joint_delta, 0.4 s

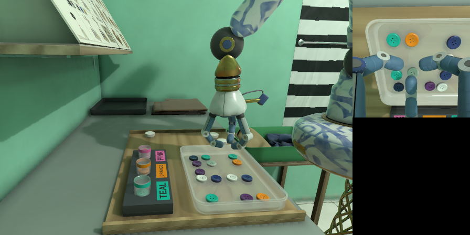R joints -37 33 -32 117 25 43 -77, 432 71 863, -10 -2 -99, 41 91 -6, 25, tips 0 -20 133, 18 10 133, -18 10 133. Torso joints 524. Base. Camera 570 592 1092, 0 -96 -28, -100 0 2

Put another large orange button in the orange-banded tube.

R497500509550518466482499t500500500i500500500m500500500 B500500500
